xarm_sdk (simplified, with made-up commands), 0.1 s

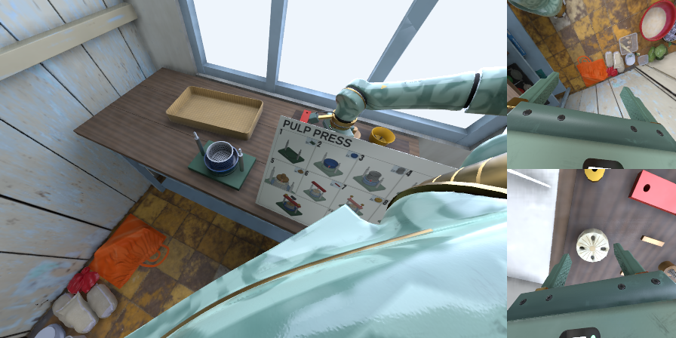R 374 -454 69, -1 1 -100, 93 -38 -1, 76. L 326 553 330, 0 0 -100, 0 100 0, 110. Base. Head -28 58. Camera 152 -32 558, 47 -25 -85, -47 -88 0
right.set_servo_cartesian([374.2, -454.0, 69.0, -179.5, -0.1, 67.8])
right.set_gripper_position(587)
left.set_servo_cartesian([326.0, 553.4, 330.2, -180.0, -0.2, -180.0])
left.set_gripper_position(850)
base.move(0.0, 0.0, 0.0)
head.move(-28.1, 58.0)

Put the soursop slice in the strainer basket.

right.set_servo_cartesian([375.4, -454.5, 61.5, -179.4, 0.0, 67.7])
left.set_servo_cartesian([326.1, 553.4, 330.2, -180.0, -0.2, -180.0])
head.move(-27.9, 58.0)
